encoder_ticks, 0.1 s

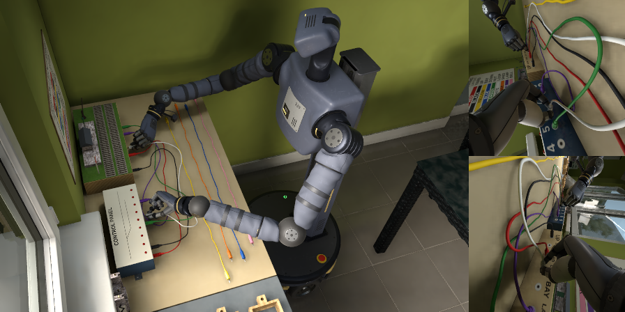R joints 20 39 -16 86 85 -43 -112, 640 -290 47, 82 -2 -57, 7 100 7, 0, tips 14 37 124, 16 56 125, 7 45 63, -11 43 56, -22 42 51. L joints 40 25 -50 83 55 -34 -80, 666 48 46, 82 -5 -57, 7 100 2, 0, tips 13 -37 124, 16 -57 125, 7 -45 63, -10 -43 56, -22 -42 51. Torso joints 683. Base. Camera 799 962 1413, -29 -59 -76, -92 38 5
2271,2495,1867,3024,3013,1564,772,0,14,37,124,16,56,125,7,45,63,-11,43,56,-22,42,51,2504,2330,1483,2996,2674,1664,1141,0,13,-37,124,16,-57,125,7,-45,63,-10,-43,56,-22,-42,51,683,0,0,2048

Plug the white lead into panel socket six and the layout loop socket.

2282,2490,1865,3007,3018,1560,761,0,17,64,112,21,31,113,7,45,63,-10,43,56,-22,42,51,2512,2323,1480,2979,2684,1667,1132,0,17,-65,111,22,-30,112,7,-45,63,-10,-43,56,-21,-42,51,683,0,0,2048
